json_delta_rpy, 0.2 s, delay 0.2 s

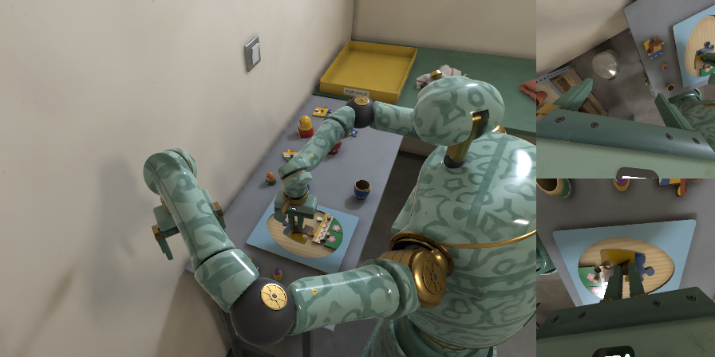R 462 98 91, 1 -1 -100, 95 32 1, 12. L 520 398 309, 1 -1 -100, -48 -88 1, 110. Base. Camera 69 669 939, 47 -56 -68, -81 -59 -8

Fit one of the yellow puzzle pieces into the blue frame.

{"right": {"position": {"x": 0.2, "y": 0.0, "z": -5.4}, "rotation": {"roll": 0.2, "pitch": 0.3, "yaw": 0.3}, "grip": 0.00}}
